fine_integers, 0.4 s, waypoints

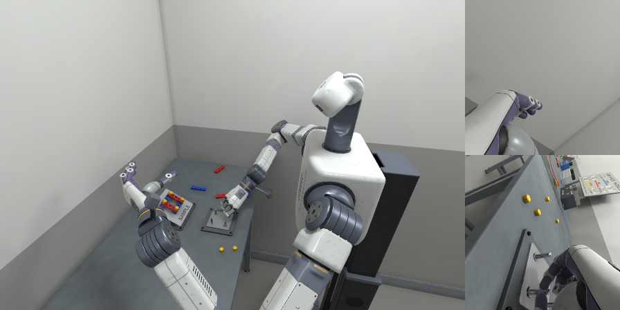R 414 -118 27, 54 2 -84, 17 98 14, 0, tips 17 35 107, 19 55 108, 6 44 70, -9 40 63, -21 40 56. L 542 188 426, 3 -99 13, -99 -5 -14, 96, tips 15 12 123, 21 -106 124, 4 -106 125, -13 -107 122, -28 -104 102. Camera 204 693 784, 19 -86 -48, -97 -22 0
41376,-11849,2712,2767,25571,1140,0,1733,3505,10673,1870,5467,10812,640,4377,7006,-949,4041,6266,-2117,3970,5616,54237,18786,42594,10746,-12002,14051,9600,1503,1196,12309,2112,-10563,12425,397,-10616,12531,-1256,-10692,12153,-2814,-10436,10223

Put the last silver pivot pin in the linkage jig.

41899,-12345,3712,2787,25563,1080,1613,1627,2376,10642,1661,6924,10749,639,4384,7166,-949,4041,6416,-2117,3970,5766,54279,18762,42615,10748,-12001,14056,9600,1502,1196,12309,2112,-10563,12425,397,-10616,12531,-1257,-10692,12153,-2814,-10436,10223
